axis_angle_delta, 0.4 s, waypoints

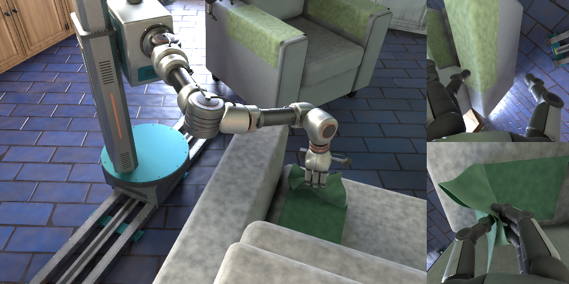R 380 -772 594, 9 -11 -99, -76 -65 1, 2, tips 0 -11 145, 23 -3 143, 0 8 148, -23 1 145. L 578 301 754, 57 2 -82, -82 -1 -57, 100, tips 0 60 145, 23 -102 129, 0 -58 147, -23 -102 129. Base. Camera -278 -1344 1476, 33 67 -66, 90 -44 0

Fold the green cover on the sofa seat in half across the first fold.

right position: -5.8 -5.0 -3.5; rotation: 0.64 -0.75 0.16 9.4; gripper: 0.0; thumb: 0.0 1.7 -0.8; index: 0.0 0.0 0.0; middle: 0.0 -1.2 -0.5; ring: 0.0 -0.5 -0.3
left position: 0.0 -0.1 0.1; rotation: 0.81 0.47 0.36 0.1; gripper: 10.0; thumb: 0.0 0.0 0.0; index: 0.0 0.0 0.0; middle: 0.0 0.0 0.0; ring: 0.0 0.0 0.0
base: 0.0 0.0 0.0
